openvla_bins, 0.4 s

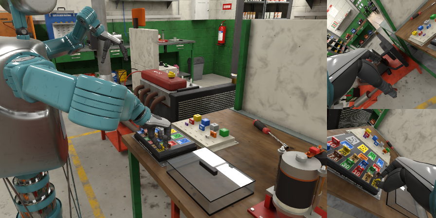R -8 127 857, 9 92 39, 91 -24 35, 0, tips 14 39 123, 16 59 126, 7 45 63. L -236 -239 1171, 2 93 36, -87 19 -45, 96, tips 15 12 123, 21 -106 124, 4 -106 125. Base. Camera 480, -2 -93 -36

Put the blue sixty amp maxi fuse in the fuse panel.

135 101 127 128 125 127 16 128 124 129 127 129 128 128 126 134 128 128 128 128 128 128 255 128 128 128 128 128 128 128 128 128 128 128 128
